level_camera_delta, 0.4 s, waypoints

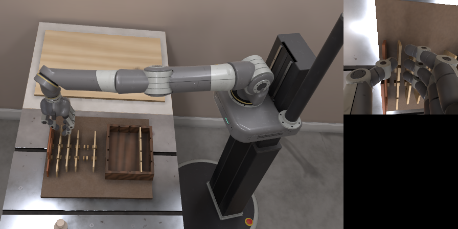R -237 1427 1082, 11 99 1, 99 -11 7, 11, tips 0 -18 176, 30 16 178, 0 16 178, -30 16 178. Base. Camera 2384, 12 76 64, 99 -16 0

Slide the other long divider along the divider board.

R501522498499500501499t500502500i500498500m500498500r500498500 B500500500
